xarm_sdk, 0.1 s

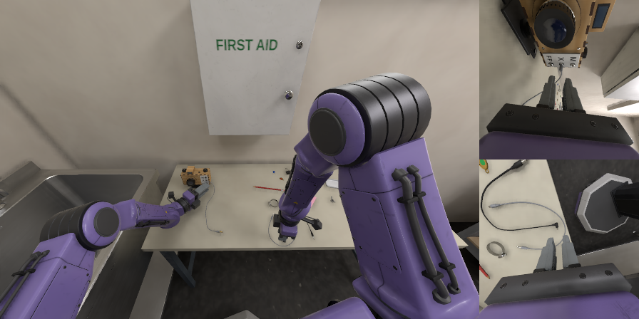R 349 -258 67, 0 0 -100, -91 40 0, 16. L 662 -4 66, 63 -76 -14, -6 -23 97, 18. Base. Head -16 41. Camera 130 -23 686, 73 -21 -65, -28 -96 0
right.set_servo_cartesian([349.2, -257.7, 66.9, -179.9, -0.1, -113.8])
right.set_gripper_position(148)
left.set_servo_cartesian([662.3, -3.9, 66.0, 98.5, -11.2, 37.8])
left.set_gripper_position(166)
base.move(0.0, 0.0, 0.0)
head.move(-16.3, 40.8)

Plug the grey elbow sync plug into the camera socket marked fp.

right.set_servo_cartesian([351.2, -258.3, 42.8, -179.9, -0.1, -113.8])
left.set_servo_cartesian([676.9, -8.1, 64.8, 98.5, -11.1, 37.3])
base.move(0.1, 0.0, 0.0)
